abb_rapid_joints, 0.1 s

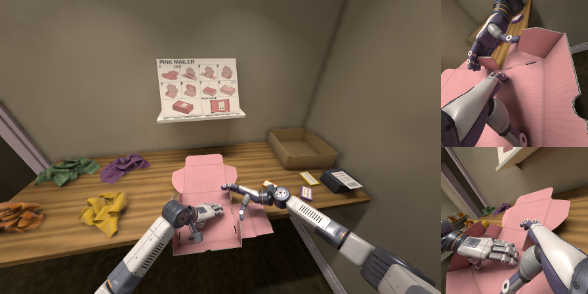R joints 24 44 -39 87 120 -41 -10, 529 -123 894, -23 87 -43, 95 30 9, 96, tips 15 -36 106, 22 130 108, 4 131 108, -13 133 102, -32 127 80. L joints 24 14 -42 99 37 -69 -14, 487 -22 816, 2 -2 -100, -51 86 -3, 96, tips 15 37 105, 21 -129 107, 7 -130 108, -12 -130 105, -30 -125 84. Torso joints 730. Base. Camera 133 -15 1461, 82 -14 -55, -17 -98 0
T_ROB_R: MoveAbsJ [23.8,43.6,-38.8,87.3,120.1,-41.4,-10.3], vmax, fine, tool0;
T_ROB_R: g_MoveTo 96.0;
T_ROB_R: Set_thumb [15.4,-35.9,106.3];
T_ROB_R: Set_index [21.5,129.6,107.5];
T_ROB_R: Set_middle [4.0,130.6,107.9];
T_ROB_R: Set_ring [-13.1,132.9,102.4];
T_ROB_R: Set_little [-31.7,127.4,80.0];
T_ROB_L: MoveAbsJ [24.3,14.3,-42.4,98.7,36.6,-68.9,-14.2], vmax, fine, tool0;
T_ROB_L: g_MoveTo 96.0;
T_ROB_L: Set_thumb [15.2,37.5,104.5];
T_ROB_L: Set_index [21.1,-129.4,107.1];
T_ROB_L: Set_middle [6.6,-130.0,107.6];
T_ROB_L: Set_ring [-12.1,-130.5,104.8];
T_ROB_L: Set_little [-30.5,-124.6,83.9];
Set_torso [729.5];
Set_base [0.0,0.0,0.0];

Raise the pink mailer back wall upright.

T_ROB_R: MoveAbsJ [17.0,44.2,-35.1,91.9,122.0,-38.5,-19.3], vmax, fine, tool0;
T_ROB_R: Set_thumb [14.9,-35.5,106.6];
T_ROB_R: Set_index [21.5,129.7,107.4];
T_ROB_R: Set_middle [4.1,130.4,108.0];
T_ROB_R: Set_ring [-12.2,130.5,105.0];
T_ROB_R: Set_little [-30.8,125.4,82.9];
T_ROB_L: MoveAbsJ [24.0,14.2,-42.7,96.0,37.1,-67.8,-15.4], vmax, fine, tool0;
T_ROB_L: Set_thumb [14.2,30.4,109.3];
T_ROB_L: Set_index [21.3,-130.0,107.6];
T_ROB_L: Set_middle [2.6,-122.1,114.6];
T_ROB_L: Set_ring [-12.4,-131.4,104.1];
T_ROB_L: Set_little [-30.5,-125.7,82.9];
Set_torso [728.4];
